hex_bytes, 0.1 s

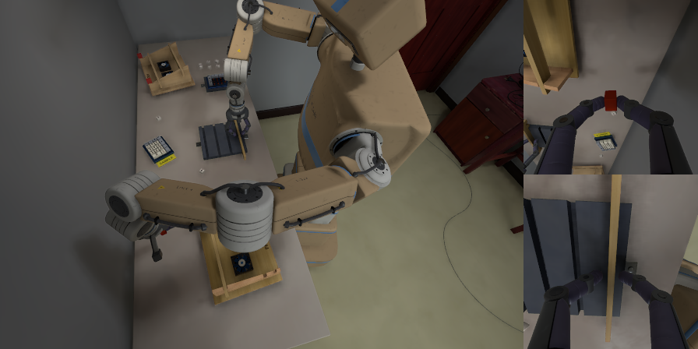R -69 806 710, 0 100 -1, 97 0 25, 21, tips 0 -19 146, 0 18 147. L -259 679 223, -10 97 23, -90 1 -43, 10, tips 0 14 145, 0 -13 146. Base. Camera 841, 4 85 52, 100 -4 0

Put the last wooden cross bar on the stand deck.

800800800800800800EA3800800800800800800800800800800800800FFF800800800800800800800800800
